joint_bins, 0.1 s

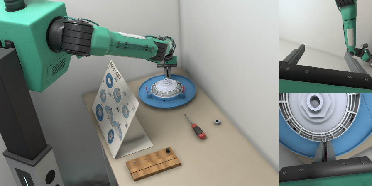R joints 58 23 -81 43 72 -66 0, 715 -281 48, 0 0 -100, -37 93 0, 8. L joints -13 6 -32 129 68 -23 29, 412 -59 407, 57 -78 27, 14 -23 -96, 110. Torso joints 898. Base. Camera -864 -1083 1202, 69 44 -58, 47 -88 -10

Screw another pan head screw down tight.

126 128 132 129 124 127 163 11 128 128 128 128 128 128 128 255 128 128 128 128
